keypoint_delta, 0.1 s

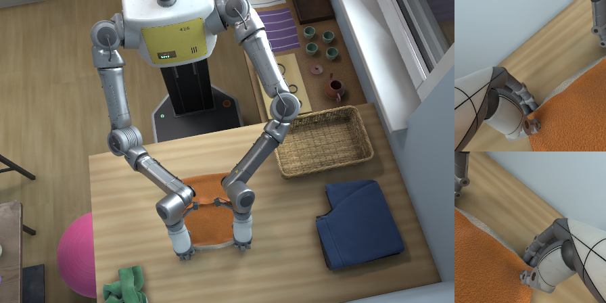R -200 1517 236, 2 100 1, 24 0 -97, 14, tips 16 36 134, 25 66 136, 6 66 135, -12 66 131. L -12 1517 266, -2 100 0, -8 0 100, 14, tips 16 -36 134, 25 -66 135, 6 -67 135, -11 -66 131. Base. Camera 1534, -3 92 38, 100 4 0

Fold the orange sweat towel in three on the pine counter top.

R500503503501500495499500503t500502501i500496500m500496500r500497500 L500503503501500495500500504t500498500i500504500m500504500r500504500 B500500500
